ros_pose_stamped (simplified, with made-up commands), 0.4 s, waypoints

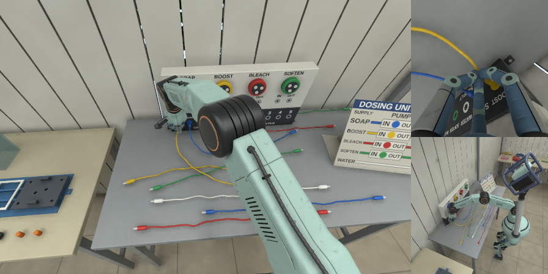R 645 265 66, 20 0 -98, 96 17 20, 0, tips 0 -6 148, 10 2 145, -5 1 148. Base. Head -6 49. Camera 48 202 676, 66 -7 -75, -10 -99 0
pose: {position: {x: 0.6450, y: 0.2652, z: 0.0663}, orientation: {x: 0.641, y: 0.761, z: 0.065, w: 0.080}}
gripper: {position: 0.0000}
thumb: {thumb_x: 0.0000, thumb_y: -0.0064, thumb_z: 0.1480}
index: {index_x: 0.0096, index_y: 0.0018, index_z: 0.1453}
middle: {middle_x: -0.0054, middle_y: 0.0012, middle_z: 0.1478}
base: {forward: 0.0000, left: 0.0000, turn_left: 0.000}
head: {pan: -0.102, tilt: 0.851}

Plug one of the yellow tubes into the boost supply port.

pose: {position: {x: 0.6389, y: 0.2644, z: 0.0662}, orientation: {x: 0.640, y: 0.761, z: 0.067, w: 0.083}}
gripper: {position: 0.0303}
thumb: {thumb_x: 0.0000, thumb_y: 0.0207, thumb_z: 0.1305}
index: {index_x: -0.0169, index_y: -0.0092, index_z: 0.1249}
middle: {middle_x: 0.0256, middle_y: -0.0151, middle_z: 0.1202}
base: {forward: -0.0001, left: -0.0001, turn_left: 0.000}
